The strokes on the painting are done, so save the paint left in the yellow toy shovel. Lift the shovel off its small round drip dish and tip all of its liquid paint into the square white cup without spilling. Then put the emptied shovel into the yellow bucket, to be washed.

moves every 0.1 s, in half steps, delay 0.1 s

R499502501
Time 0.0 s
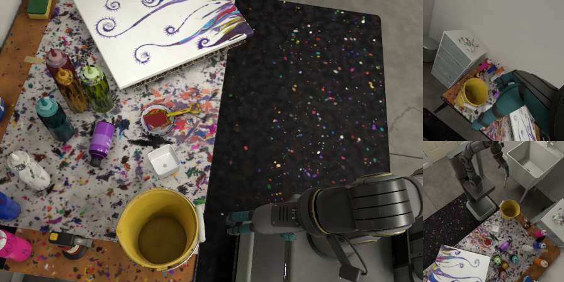C567 R529655272500600500401500514081t513490603i518589604m503590605e611659292

R498508509500502500500t500506501i500494501m500494500
R493518520500504500500t500511501i500489501m500488500
R489536543500508500500t500511501i500488501m500488500
R483554568499512499500t500512500i500489500m500488500
R480570589497516500500t500511500i500489500m500488500
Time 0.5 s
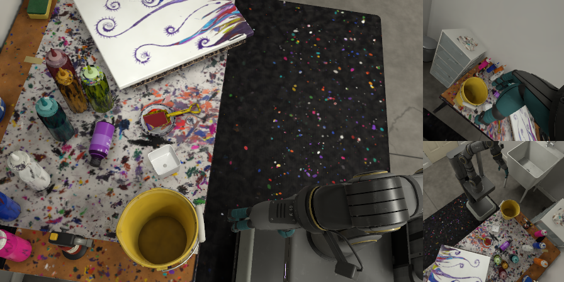C567 R528657274500600500401500516067t513499605i518578606m503579605e612660292

R477580602499518501500t500512500i500490500m500488500
R477586608499518501500t500512500i500489500m500488500
R477588608500518500500t500511500i500489500m500489500
R476588609500520500500t500508500i500494500m500495500
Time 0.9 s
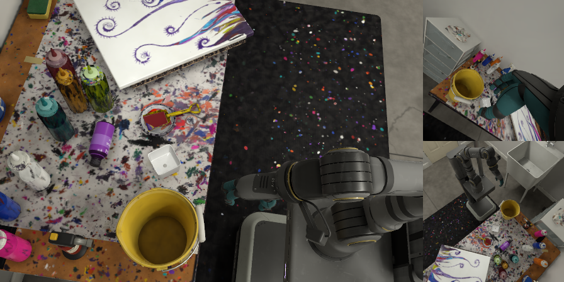C567 R525669290499600499403500526039t513513605i518565606m503565605e619661293

R474588608500520500500t500503500i500496500m500497500
R474588608500520500500t500501499i500497499m500498499
R475590606500520500500t501507498i500493498m500496499
R475590606499522501500t500501500i500500499m500499500
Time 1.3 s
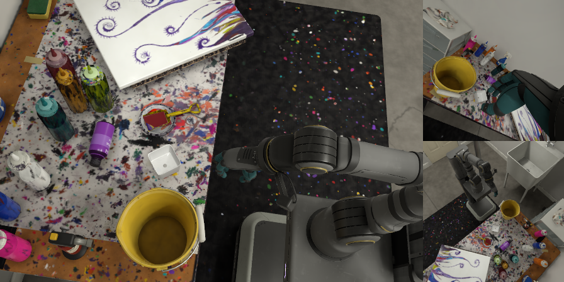C567 R521683308500600498407500536025t513520605i518558605m503558605e620662293

R475590606499522501500i500502501
R474590605499522501500
R473590607500520500500m500501500
R471590605500522500500
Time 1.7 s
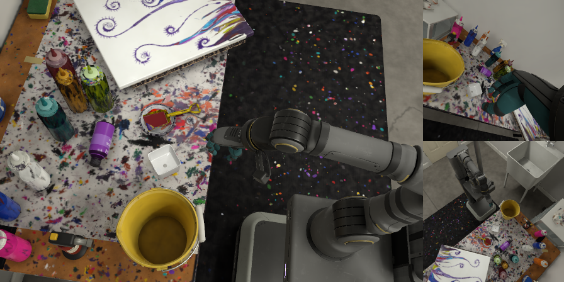C567 R517698325499600497412500547023t513521604i518557605m503557605e616661293

R474592605501522501500
R472592604500522503500
R472592604500522503500
R471592602499522501500
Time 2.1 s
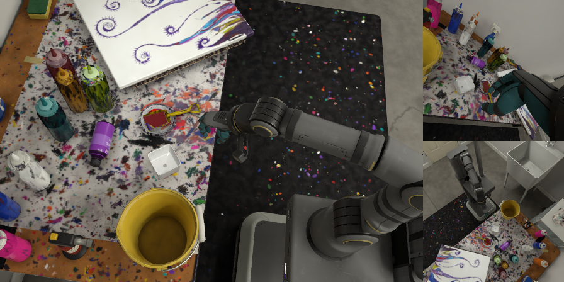C567 R513713342499600497418501558024t513521604i518558606m503558605e605659294

R471594602500524500500
R469594601501524501500
R469596601500524503500
R469596598500526503500
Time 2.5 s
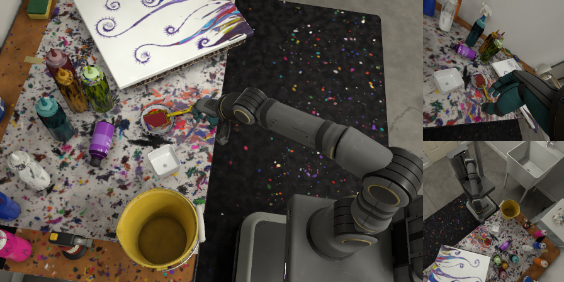C567 R508730361498600497428501569024t513521605i518558606m503558605e584661299

R468598597500526503500
R466600593500528503500
R465604591500528503500
R461606583500530503500
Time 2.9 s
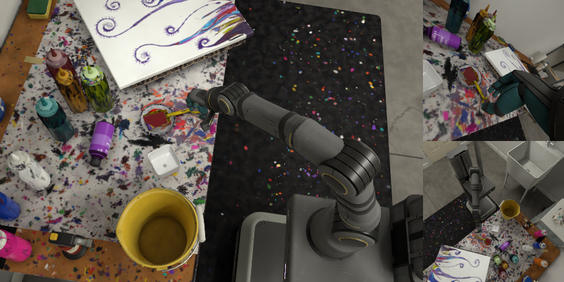C567 R503746378496600497439501580024t513521604i518558606m503558605e567669307

R461606575500532503500
R464594556500530503500
R468574536500526503500
R477548517
